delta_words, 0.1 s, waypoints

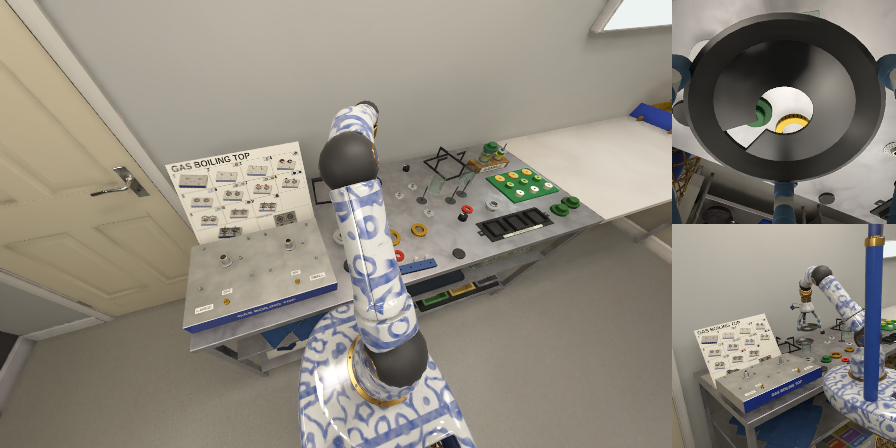R 80 534 618, 0 100 1, 94 0 35, 131, tips 0 -74 147, 64 36 147, -64 37 147. Base. Camera 1595, 0 77 64, 100 0 0

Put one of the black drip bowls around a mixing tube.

R left 42 up 3 near 22 tipnear 1 ccw 9 close 14t500514502i480489503m521488503 B500500500
